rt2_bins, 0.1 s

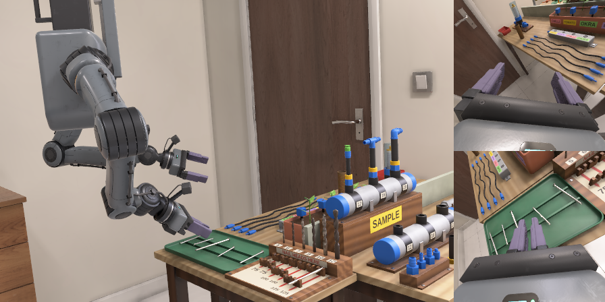R 307 -234 862, 76 26 -59, 16 -96 -22, 12. L 375 181 957, 94 -1 -35, -19 -85 -49, 94. Base. Camera 143 -1583 1294, 18 97 -15, 98 -19 -7

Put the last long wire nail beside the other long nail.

0 123 138 125 116 122 145 222 128 128 128 128 128 128 0 128 128 128
